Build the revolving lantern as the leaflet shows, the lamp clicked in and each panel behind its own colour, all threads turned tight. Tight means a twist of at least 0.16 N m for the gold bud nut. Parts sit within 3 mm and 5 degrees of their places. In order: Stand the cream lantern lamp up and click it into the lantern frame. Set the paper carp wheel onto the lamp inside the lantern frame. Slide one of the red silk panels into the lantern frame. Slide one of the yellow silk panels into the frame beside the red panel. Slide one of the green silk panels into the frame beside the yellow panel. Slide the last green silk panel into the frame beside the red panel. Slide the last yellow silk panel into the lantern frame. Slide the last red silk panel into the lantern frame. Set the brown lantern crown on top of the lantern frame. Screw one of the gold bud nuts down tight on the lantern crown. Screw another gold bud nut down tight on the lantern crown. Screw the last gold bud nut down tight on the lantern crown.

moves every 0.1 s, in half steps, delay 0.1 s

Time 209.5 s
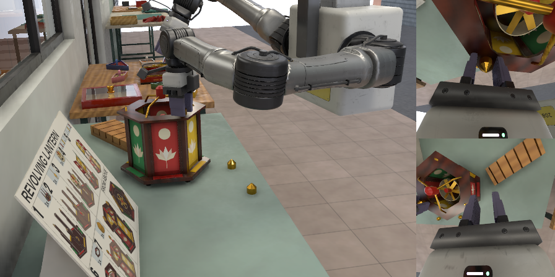C521 R459556602450585485470500596027e499509688 L477585538500600500531500595033e520548470

L500500502500384500500
L500498500498384500500
L500498500500384500500
L500500500500384500500
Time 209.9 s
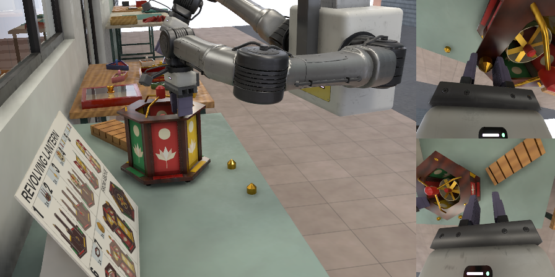C521 R459556602450585485470500595027e500509688 L477585539500600500446500584033e520546470

L500500500500384500500
L500500500498384500500
L500500500498390500488
L500500500500422500500
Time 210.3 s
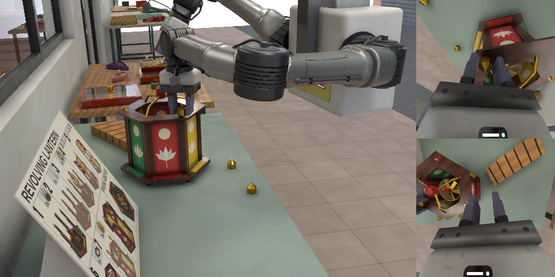C521 R459556602450585485470500596027e500509688 L477585539500600500401500514033e521544470

L500500500500458500500
L502500500500484500500
L500500500500496500500
L500500500
